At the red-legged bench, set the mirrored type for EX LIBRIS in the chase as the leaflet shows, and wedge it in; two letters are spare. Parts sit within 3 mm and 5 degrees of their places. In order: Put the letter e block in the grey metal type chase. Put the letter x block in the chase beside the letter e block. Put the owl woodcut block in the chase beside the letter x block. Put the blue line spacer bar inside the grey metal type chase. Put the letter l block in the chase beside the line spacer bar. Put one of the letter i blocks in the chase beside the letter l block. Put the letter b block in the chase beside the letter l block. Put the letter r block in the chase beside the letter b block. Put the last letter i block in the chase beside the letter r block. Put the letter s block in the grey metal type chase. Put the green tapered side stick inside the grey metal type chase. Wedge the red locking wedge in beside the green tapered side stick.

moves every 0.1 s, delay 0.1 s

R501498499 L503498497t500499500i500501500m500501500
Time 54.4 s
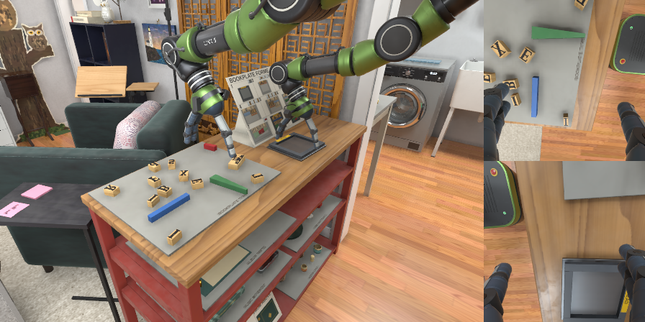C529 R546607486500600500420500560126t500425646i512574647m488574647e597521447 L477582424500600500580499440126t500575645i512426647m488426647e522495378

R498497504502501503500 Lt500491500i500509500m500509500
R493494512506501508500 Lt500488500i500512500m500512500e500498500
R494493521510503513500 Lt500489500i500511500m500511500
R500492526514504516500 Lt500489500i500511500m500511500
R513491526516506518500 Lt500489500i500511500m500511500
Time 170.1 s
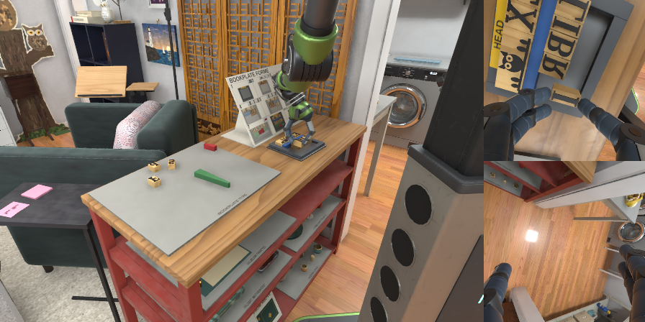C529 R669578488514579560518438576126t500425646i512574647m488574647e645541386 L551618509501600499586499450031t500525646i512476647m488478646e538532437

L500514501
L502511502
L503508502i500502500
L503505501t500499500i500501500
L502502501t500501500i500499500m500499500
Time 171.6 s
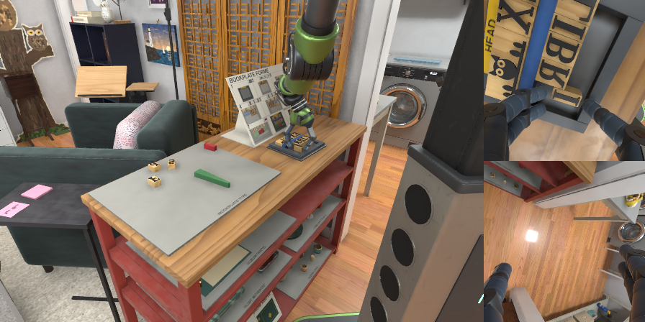C529 R669578488514579560518438577126t500425646i512574647m488574647e645541386 L552623510496600503588505453043t500531646i512471647m488470647e539531438

L496496501512499512500
L494497505510500511500
L492498508t500499500
L490499509
L490499509
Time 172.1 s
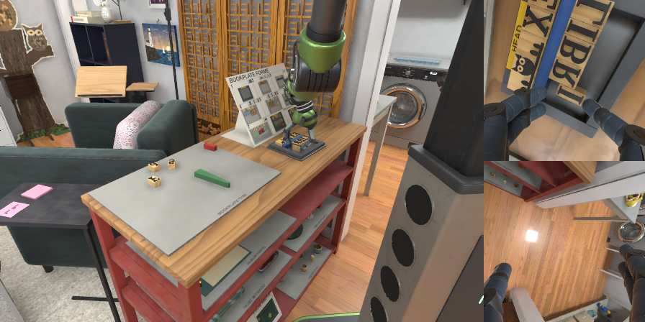C529 R669578488514579560518438576126t500425646i512574647m488574647e645541386 L550622511481597516587524456043t500531646i512471647m488470647e541536428

L492499507
L495499504501500500500
hold
hold
hold
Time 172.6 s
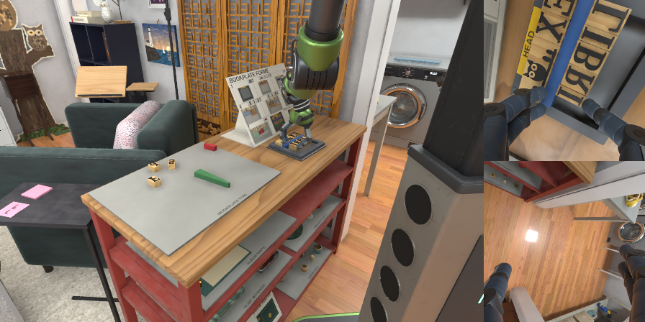C529 R669578488514579560518438576126t500425646i512574647m488574647e645541386 L547622514481597517587525457043t500530646i512471647m488470647e540535430

hold
L501500498
L502498497
L502491496t500500499
L500484496500499500500t500503500i500497500m500498500
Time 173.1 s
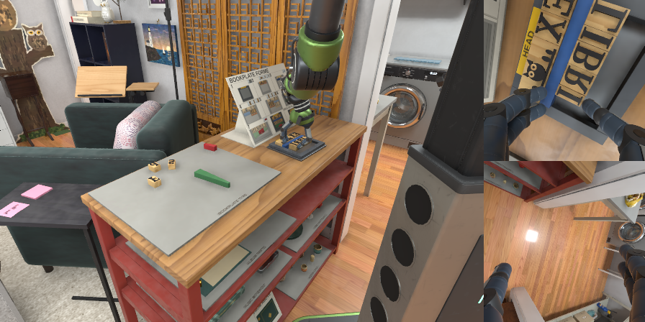C529 R669578488514579560518438577126t500425646i512574647m488574647e645541386 L548622514481597517587525457043t500530646i512471647m488470647e540535430

L490480495499493500500t500503500
L476480492499485499500m500498500
L456485488498473497500
L438492482498462496500
L425497479498454495500
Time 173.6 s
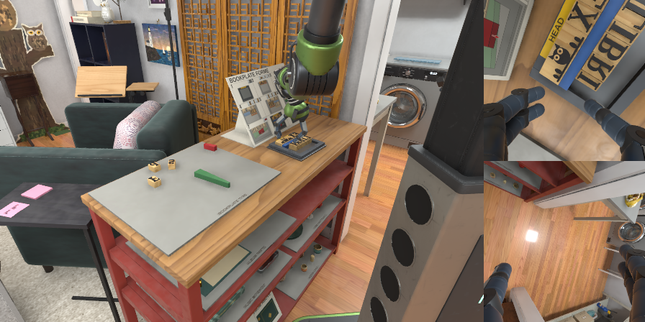C529 R669578488514579560518438576126t500425646i512574647m488574647e645541386 L539615511480597512594523474047t500533646i512468647m488469647e538537425

L419499476499450495500
L417499476500449495500
L417500475500448494500
L417500475501448494500
L417500475502448495500
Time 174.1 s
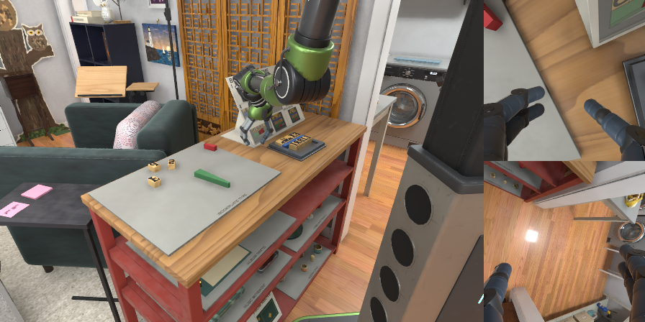C529 R669578488514579560518438576126t500425646i512574647m488574647e645541386 L506615501485599498590514542048t500533646i512468647m488468647e531539417

L417500475503449496500
L416500475503449496500
L416500474504449497500
L416499475504448497500
L418499475505449498500
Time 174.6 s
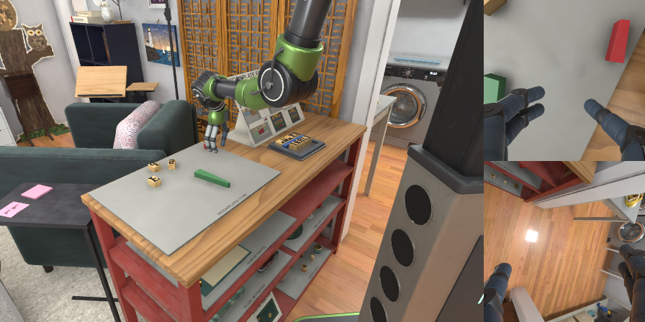C529 R669578488514579560518438576126t500425646i512574647m488574647e645541386 L472615490496600495539506592048t500533646i512468647m488468647e523539414

L421499476505451499500
L430500478505456500500
L440499482504463501500
L455499486503472502500
L468498490502480502500
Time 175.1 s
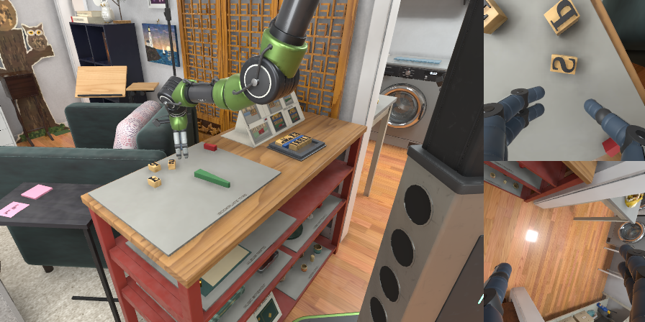C529 R669578488514579560518438576126t500425646i512574647m488574647e645541386 L443615482501600500477500597048t500533646i512468647m488468647e514537414

L482499494501488502500
hold
hold
L500499499
hold
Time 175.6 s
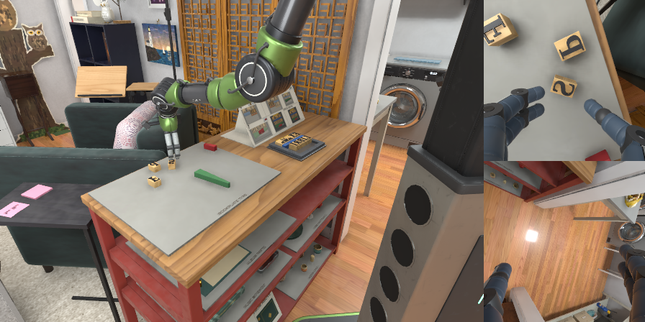C529 R669578488514579560518438576126t500425646i512574647m488574647e645541386 L436615480499600502463498593048t500533646i512468647m488468647e511536414

hold
hold
hold
L502499499
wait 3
L501504499500500499500
L501509499500501499500
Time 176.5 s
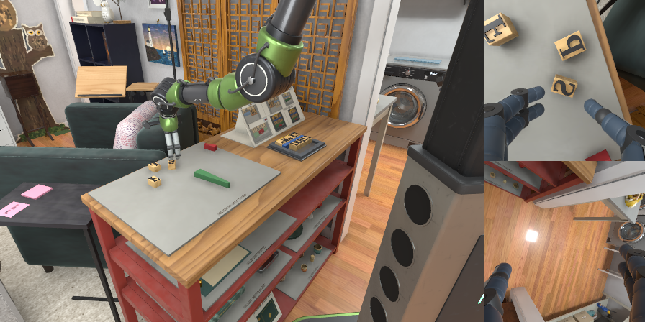C529 R669578488514579560518438576126t500425646i512574647m488574647e645541386 L436615480499600501464498593048t500533646i512468647m488468647e511536414

L501514499
L501516499
L501516499
L501514499t500496500i500505500m500504500
L501510499t500495500m500505500
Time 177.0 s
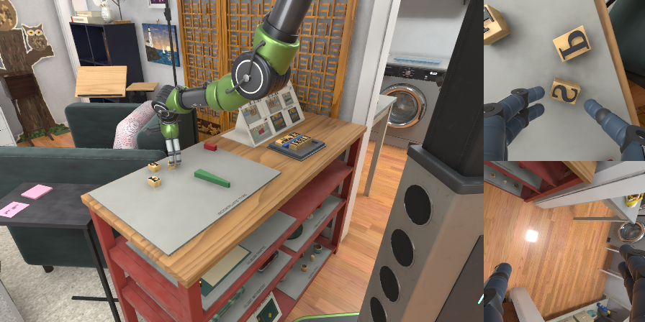C529 R669578488514579560518438576126t500425646i512574647m488574647e645541386 L437622480500600501464499593048t500533646i512468647m488468647e509535415

L501507499t500495500i500506500m500505500
Lt500495500i500506500m500505500
Lt500497500i500502500m500502500
Lt500489497i500508498m500508498
Lt500497499i500503499m500502499
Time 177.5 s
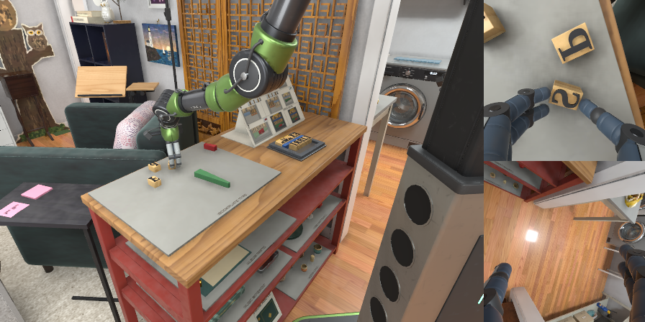C529 R669578488514579560518438576126t500425646i512574647m488574647e645541386 L437624480500600501464499593034t500526646i512475647m488475646e508534416

Lt500493498i500507498m500505499
Lt500491497i500511497m500506499
L501495499m500505499
L501488499t500493498
L504479499501502500500t500495499i500509498
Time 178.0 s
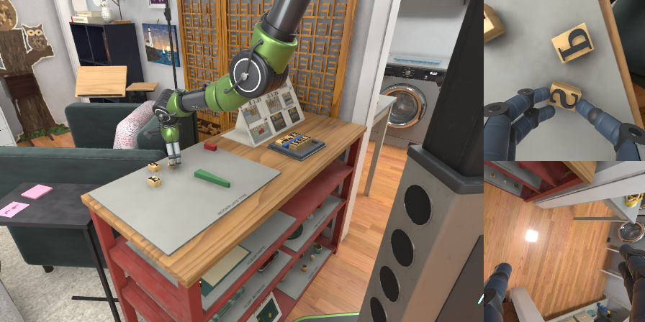C529 R669578488514579560518438576126t500425646i512574647m488574647e645541386 L437624480500600501464499593026t500522644i512475647m488483645e508534416

L509472500501505500500t500497500i500508499m500498501
L522473503500514500500t500498500i500507499
L541480508500526500500t500498500i500506499m500497501
L559489512500537500500t500499500i500505499m500497501
L572495515500544499500t500499500i500504499m500497501
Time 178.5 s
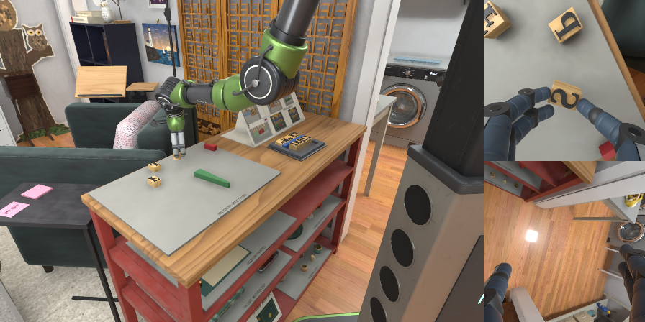C529 R669578488514579560518438576126t500425646i512574647m488574647e645541386 L445615481500600502482498598028t500524645i512475647m488481645e514537413

L577497516500548499500m500497501
L579498517500550499500t500499500i500503499
L580499517500550499500t500499500m500498500
L580499517500551499500t500499500
L581500516500551499500t500499500
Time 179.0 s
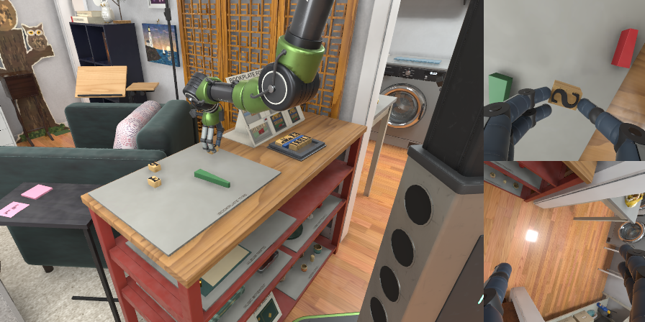C529 R669578488514579560518438576126t500425646i512574647m488574647e645541386 L476614489501600500548499588031t500525646i512476647m488477646e523540411

L580499516500551499500
L581500516500550499500
L580500516500550499500
L580500517500550498500
L580499517500551498500t500498499
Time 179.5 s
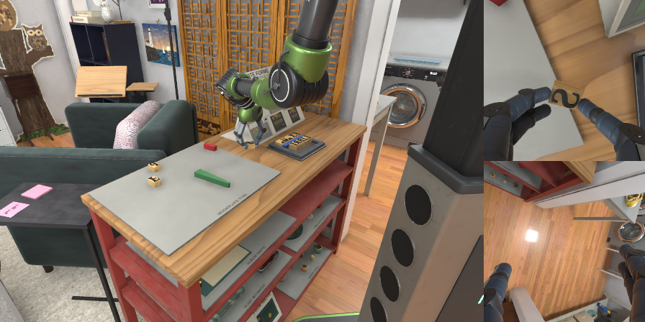C529 R669578488514579560518438576126t500425646i512574647m488574647e645541386 L508614496500600500594500535032t500525646i512476647m488477646e529540414

L580499517500550499500
L578499516500549499500
L571500514500544499500t500497499i500504499m500501500
L560501512500538499500t500495499i500505499m500503500
L545504508499528499500i500506499
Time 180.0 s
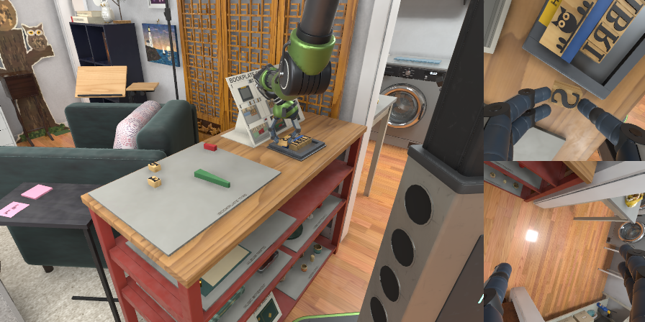C529 R669578488514579560518438577126t500425646i512574647m488574647e645541386 L539614503500600499595499469031t500524645i512476647m488477646e534537425

L528508505500517499500m500502499
L514509501500509499500
L505506500t500498500i500505499m500499500
Lt500499500i500504499
Lt500499500m500498501
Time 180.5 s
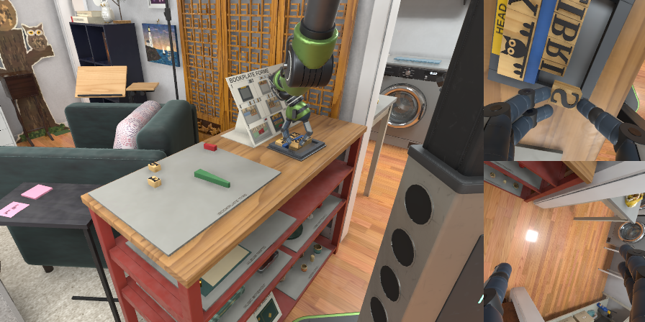C529 R669578488514579560518438577126t500425646i512574647m488574647e645541386 L548617505501600498586498450029t500524645i512476647m488479646e537534433

Lt500499500
Li500503499
Lt500499500m500499500
hold
L499500499m500499500
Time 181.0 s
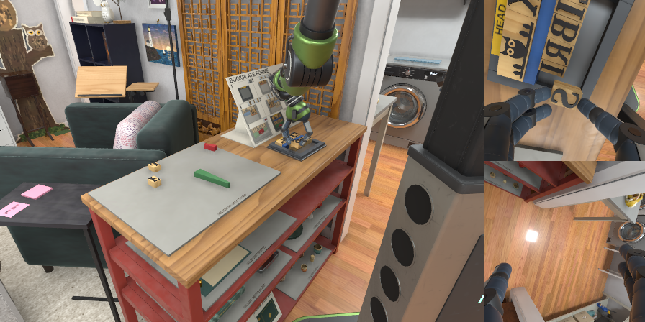C529 R669578488514579560518438577126t500425646i512574647m488574647e645541386 L548617505501600499586498449031t500525646i512476647m488478646e537534433

hold
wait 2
L499504500
L499509500500499500500
L501509501
L502507502
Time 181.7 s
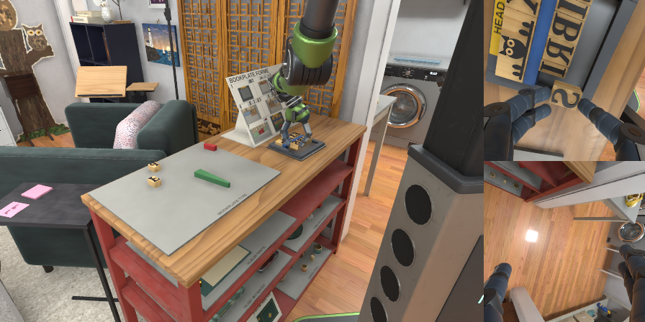C529 R669578488514579560518438576126t500425646i512574647m488574647e645541386 L548619506501600499587498450031t500525646i512476647m488477646e537534434

L503504502
L502504501
L501504500
L500506499
L500506499
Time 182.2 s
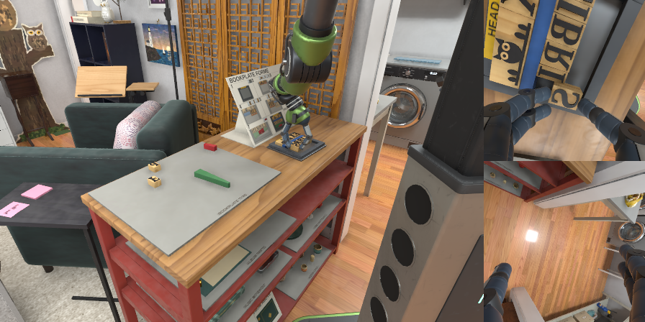C529 R669578488514579560518438576126t500425646i512574647m488574647e645541386 L549621506501600498587498450031t500525646i512476647m488477646e537532436

L500506499t500499500i500502500
L500504499t500499500i500501500
L499503499t500501500i500499500m500499500
Lt500502500i500498500m500497500
Lt500504500i500496500m500496500
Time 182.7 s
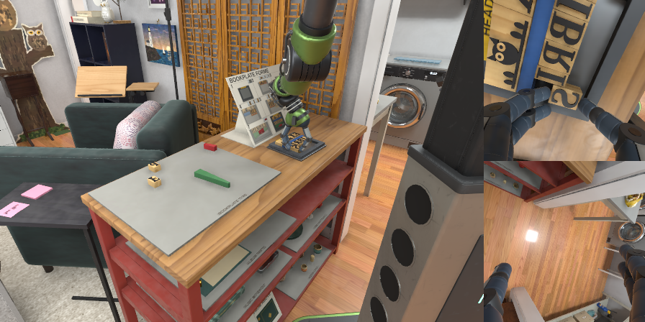C529 R669578488514579560518438577126t500425646i512574647m488574647e645541386 L549624506501600498587498450033t500526646i512475647m488477646e537532438

Lt500505500i500495500m500495500
Li500497500m500496500
hold
hold
L500498497504498504500t500500499
L500497495508496509500
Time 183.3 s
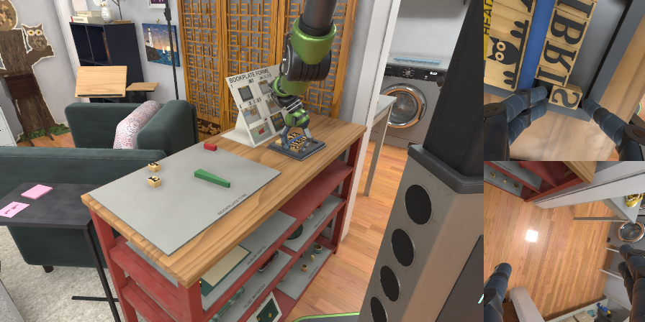C529 R669578488514579560518438576126t500425646i512574647m488574647e645541386 L549624506501600498587498450043t500531646i512471647m488471647e537532438

L499496495511496512500
L498495497512497513500
L497496501512499512500
L494497505510500510500
L492498508507500507500
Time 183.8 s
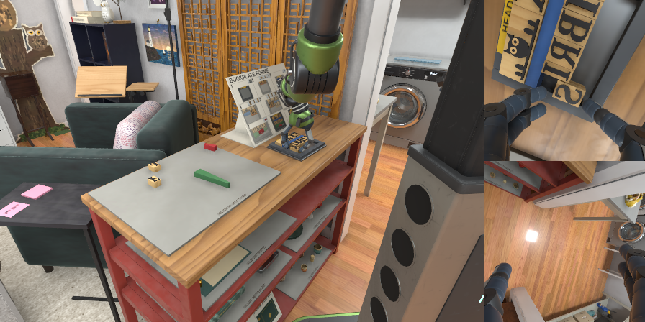C529 R669578488514579560518438576126t500425646i512574647m488574647e645541386 L548623506486598511588517455043t500531645i512471647m488471647e539537426

L491498509
L491499508
L492499507
hold
hold
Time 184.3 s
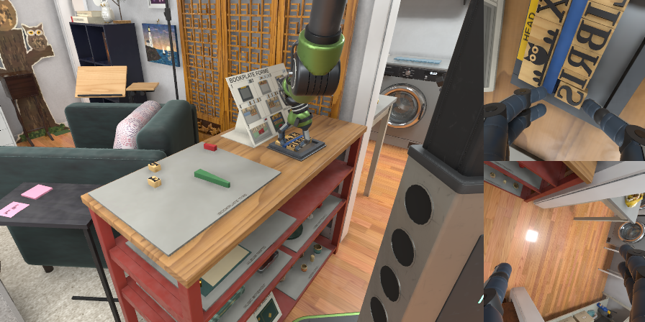C529 R669578488514579560518438577126t500425646i512574647m488574647e645541386 L544622510480597517586525456043t500531645i512471647m488471647e540537425

hold
hold
L501500498
L502498497
L502492497
L502484497
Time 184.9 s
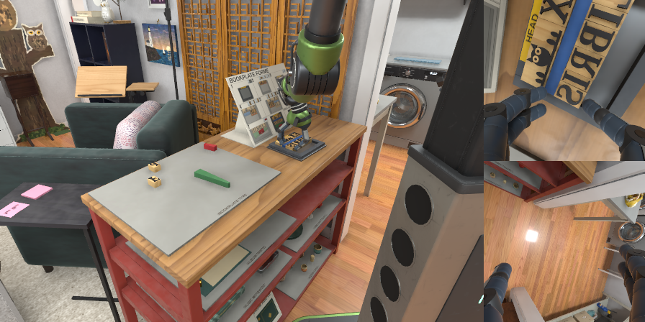C529 R669578488514579560518438577126t500425646i512574647m488574647e645541386 L544622510480597517586525456043t500531645i512471647m488471647e539537426

L501480499
L500480498
L500485499
hold
hold
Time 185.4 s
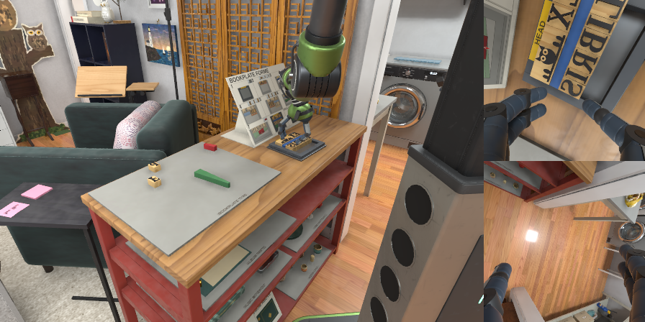C529 R669578488514579560518438576126t500425646i512574647m488574647e645541386 L544615509480596517586525456043t500531645i512471647m488471647e540538423

hold
hold
B502497500
B508487500
B516473500
B523462500
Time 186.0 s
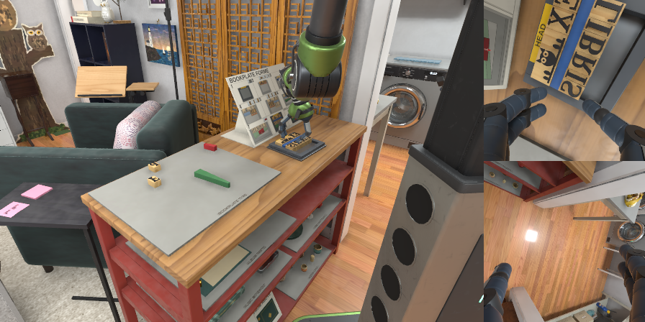C529 R670577489514578560518438576126t500425646i512574647m488574647e647541387 L546615510481597517586525456043t500531645i512471647m488471647e542538425

B526456500
B527455500
B524460500
B518470500
B509483500
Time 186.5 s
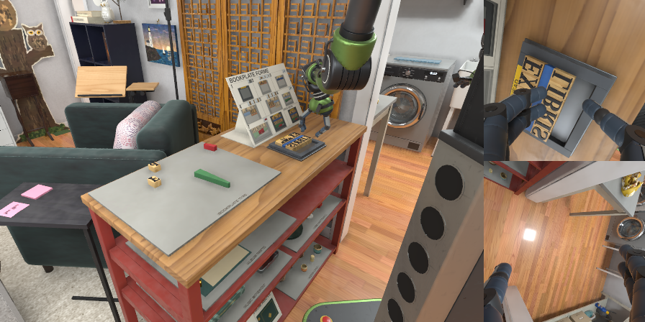C529 R694579506514579560518439577126t500425646i512574647m488574647e668541403 L569615527480596517586526456043t500531645i512471647m488471647e563538440

hold
hold
hold
hold
hold
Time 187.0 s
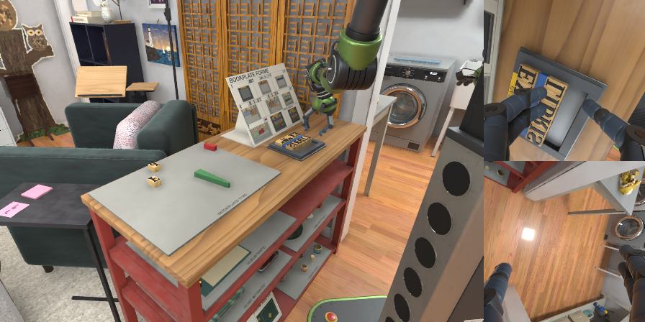C529 R695577506514578561518438576126t500425646i512574647m488574647e672541404 L570615528481597517586525456043t500531645i512471647m488471647e566538442

hold
hold
hold
hold
hold
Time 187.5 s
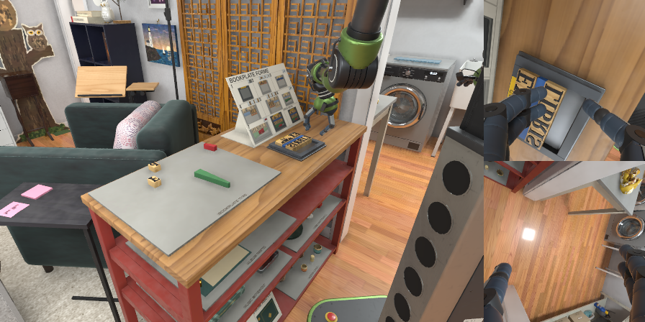C529 R697578508514579560518438577126t500425646i512574647m488574647e672541405 L572615529480597517586526456043t500531645i512471647m488471647e567538443

hold
hold
hold
L494499495500499499500t500504500i500496499m500495500
L485498488499498499500t500512500i500487499m500487500
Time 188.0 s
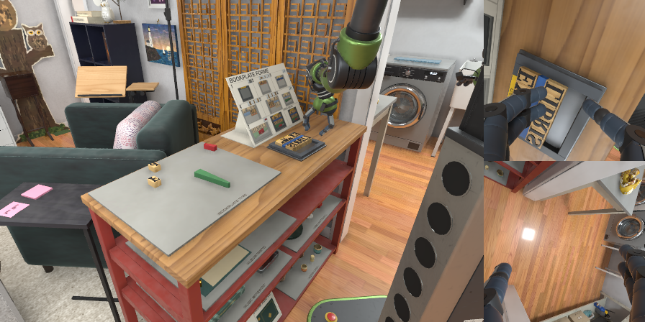C529 R696578508514579560518438577126t500425646i512574647m488574647e672541405 L571615529480597517586525456043t500531645i512471647m488471647e567538443

L473498480499496498500t500520500i500479499m500479500
L462497473499495497500t500525500i500474500m500475500
L449498465499495497500t500524500i500474500m500477500
L440499460499495498500t500526500i500477501m500474500
L433500456500495500500
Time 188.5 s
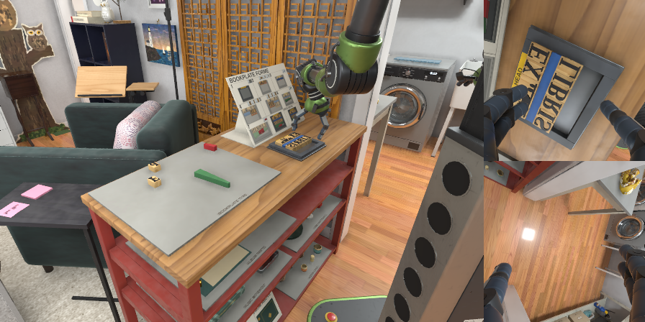C529 R696578507514579560518438576126t500425646i512574647m488574647e672541405 L560614521483597515589522460096t500557646i512444647m488445647e564540435

L430500453500495501500i500490499m500489499
L429500451500494501500
L429500450499491500500
L429500450499489499500
L429499450499489499500
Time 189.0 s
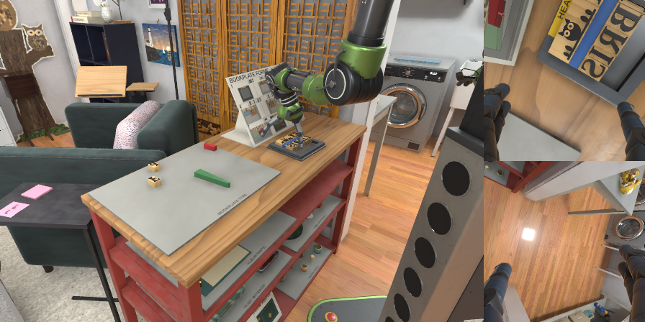C529 R696578507514579560518438576126t500425646i512574647m488574647e672541405 L532614502483598514592521468126t500575646i512427647m488426647e562542423

L429499450499494499500
L428500451499501501500
L427501451498509502500
L428502451497516502500
L431502450496520502500
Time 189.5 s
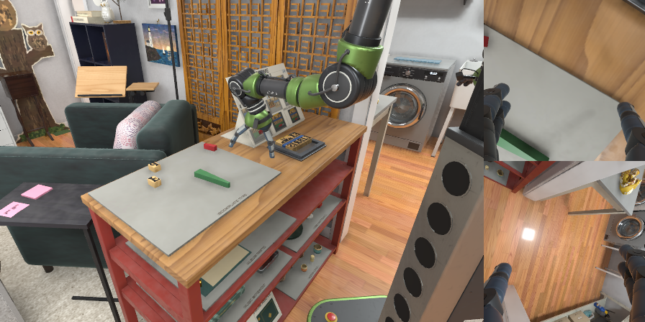C529 R696578507514579560518438576126t500425646i512574647m488574647e672541405 L503614482484598512594519472126t500575646i512426646m488426647e558542421

L437502449495521502500
L447502451494518502500
L457502457493515501500
L469501466493510500500
L478501476494507500500
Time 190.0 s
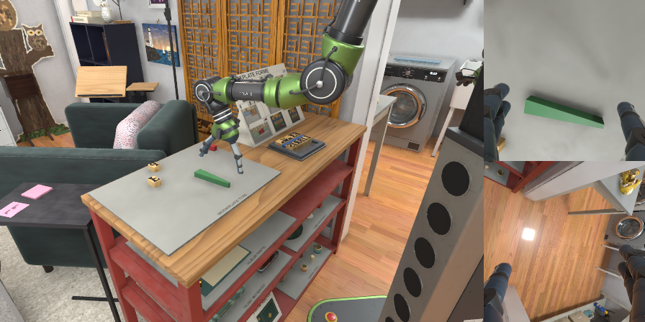C529 R696578507514579560518438576126t500425646i512574647m488574647e672541405 L479616462485598511583518448126t500575646i512426646m488426647e547540424

L488500485
L494499493
hold
hold
hold
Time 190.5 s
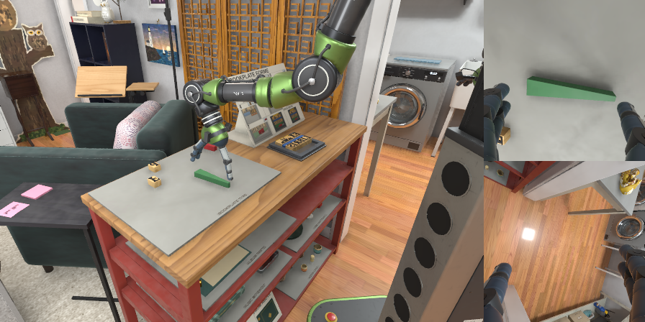C529 R696578507514579560518438577126t500425646i512574647m488574647e672541405 L473616456486599507580515442126t500575646i512426646m488426647e542539425

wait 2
Lt500502499i500498499m500498499
Lt500509495i500491496m500491496
Lt500519489i500481490m500481490
Lt500524484i500476485m500476485
Lt500520486i500480486m500480486
Lm500488490
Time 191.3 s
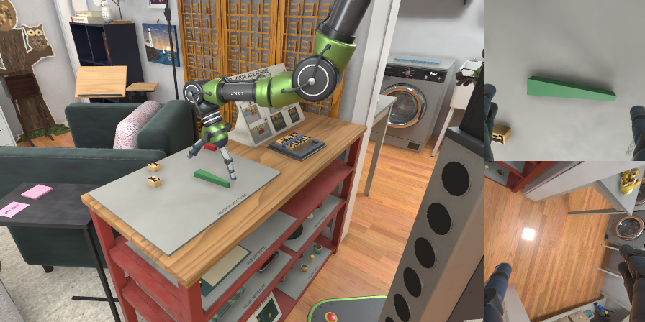C529 R696578507514579560518438576126t500425646i512574647m488574647e672541405 L473616456486599507580515442126t500592636i512410638m488410638e542539425

Li500494495
hold
Lt500500499
L501501498500500499500t500491506i500509506m500509506
L500503498499500498500t500487508i500513508m500513508
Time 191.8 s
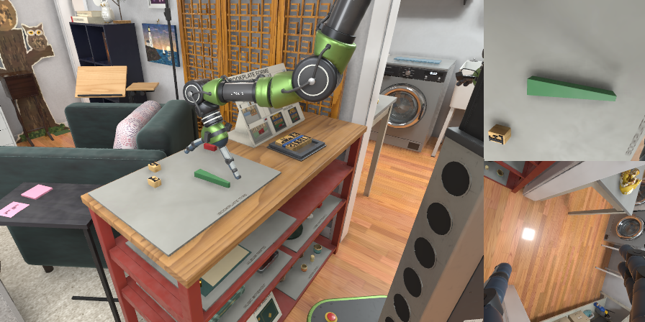C529 R696578507514579560518438577126t500425646i512574647m488574647e672541405 L473616456486599507580515442126t500603627i512398629m488398629e542539425

L500505498498501496500t500489507m500513508
L500507498498501496500t500490507i500510506m500511507
L499510499497500494500t500495503i500507504m500506504
L499514499495500491500t500496503i500505504m500505503
L499515500495500490500t500496503i500504503m500504503
